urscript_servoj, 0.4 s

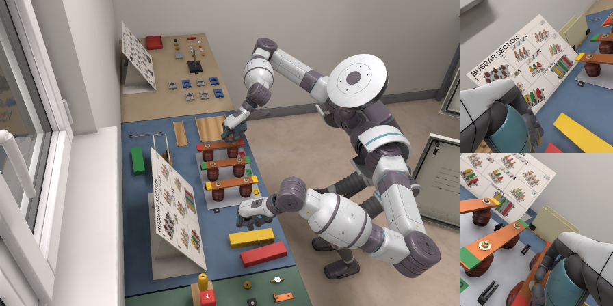R joints 148 55 -96 131 68 -75 71, 661 -122 98, 7 2 -100, 98 17 7, 0, tips 24 43 134, 27 70 136, 9 56 79. L joints 130 76 -69 105 94 -76 5, 718 430 165, 0 0 -100, -91 42 0, 0, tips 30 -55 100, 26 -59 154, 8 -55 93. Torso joints 247. Base. Camera 988 1241 1262, -17 -73 -66, -98 21 2
servoj([2.5833, 0.9669, -1.6691, 2.2892, 1.1810, -1.3023, 1.2353]) # right
rq_move(255) # right
set_thumb([0.024, 0.043, 0.134]) # right
set_index([0.027, 0.070, 0.136]) # right
set_middle([0.009, 0.056, 0.079]) # right
servoj([2.2701, 1.3317, -1.1964, 1.8266, 1.6336, -1.3237, 0.0854]) # left
rq_move(255) # left
set_thumb([0.030, -0.055, 0.100]) # left
set_index([0.026, -0.059, 0.154]) # left
set_middle([0.008, -0.055, 0.093]) # left
set_torso([0.247])
set_base([0.000, 0.000, 0.0000])

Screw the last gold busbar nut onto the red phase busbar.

servoj([2.5807, 0.9674, -1.6681, 2.2897, 1.1790, -1.3021, 1.2353]) # right
rq_move(250) # right
set_thumb([0.024, 0.041, 0.134]) # right
set_index([0.027, 0.073, 0.136]) # right
set_base([0.000, 0.000, 0.0001])
